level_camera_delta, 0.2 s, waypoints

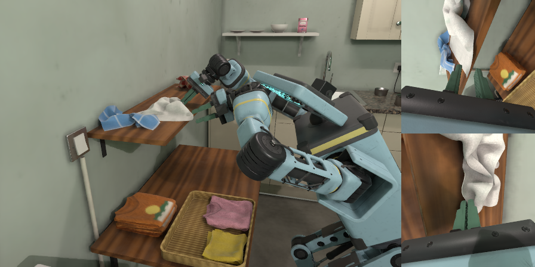R -72 303 1137, -71 71 0, -71 -71 2, 2. L -15 306 942, -92 38 9, 38 93 -4, 26. Base. Camera 1491, 0 37 93, 100 1 0

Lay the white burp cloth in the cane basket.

R500500500500500500504 L486505501500500500500 B500500500
